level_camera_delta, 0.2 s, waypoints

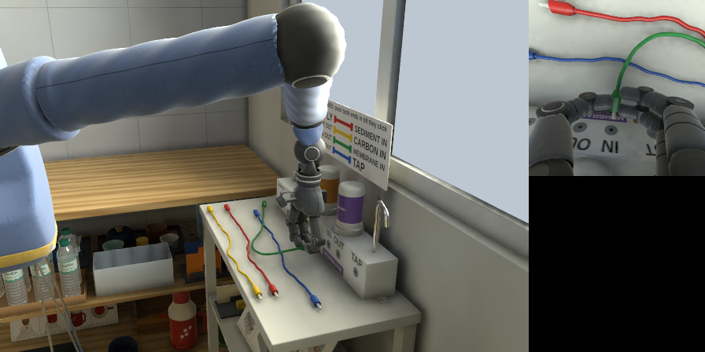R 108 592 1127, -1 100 0, -36 0 93, 7, tips 0 -17 159, 15 13 160, -15 12 160. Base. Camera 641, 0 33 94, 100 0 0

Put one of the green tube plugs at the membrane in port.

R510502502500500500493t500511494i500491495m500491495 B500500500
